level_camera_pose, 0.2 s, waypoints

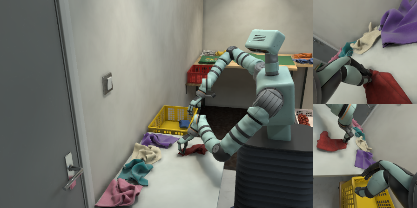R 219 755 1761, 0 100 -1, -89 0 -46, 31, tips 13 17 104, 18 61 105, 3 61 105. L 119 870 1487, -2 100 0, 91 2 41, 0, tips 14 -34 105, 20 -44 106, 6 -39 106. Base. Camera 997, -1 36 93, 100 3 0
R555689690500600499411500454031t500500500i500500500m500500500 L530718622498600500591502541000t500500500i500500500m500500500 B500500500

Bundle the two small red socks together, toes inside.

R555689690500600500411500454031m500499500 L530715621496600499593504536000t501477489i496515493m499507495
